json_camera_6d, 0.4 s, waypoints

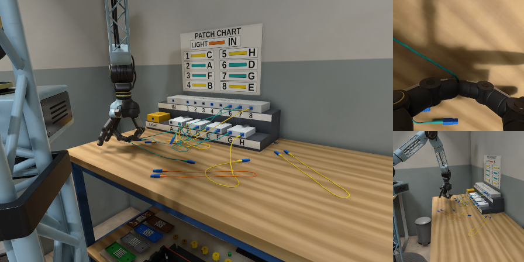R -285 40 1013, 1 96 28, -100 -1 6, 0, tips 0 -11 159, 30 105 171, 0 7 161, -30 104 173. Base. Camera 347, -4 -96 -28
{"arm": {"position": [-0.285, 0.040, 1.013], "rotation": [-0.059, 0.282, -0.958, -0.998, -0.008, 0.059], "gripper": 0.000, "thumb": [0.000, -0.011, 0.159], "index": [0.030, 0.105, 0.171], "middle": [0.000, 0.007, 0.161], "ring": [-0.030, 0.104, 0.173]}, "base": [0.000, 0.000, 0.000]}

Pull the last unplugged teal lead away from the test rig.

{"arm": {"position": [-0.348, 0.041, 1.013], "rotation": [-0.057, 0.281, -0.958, -0.998, -0.009, 0.057], "gripper": 0.000, "thumb": [0.000, -0.004, 0.155], "index": [0.030, 0.096, 0.176], "middle": [0.000, -0.003, 0.156], "ring": [-0.030, 0.108, 0.170]}, "base": [0.000, 0.000, 0.000]}
